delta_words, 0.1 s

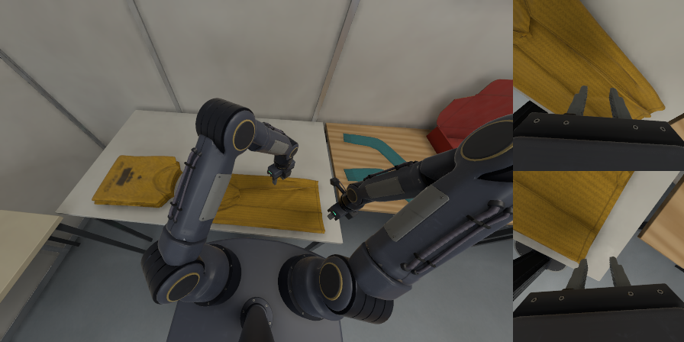R 325 691 248, 1 100 6, 86 -4 51, 38. L 101 675 405, 0 100 0, 82 1 58, 38. Base. Head 6 56. Camera 795, 0 83 56, 100 0 0

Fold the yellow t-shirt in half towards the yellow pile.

R left 9 down 4 near 6 tipnear 1 cw 7 tipleft 1 L right 38 down 6 away 11 cw 8 B500500500
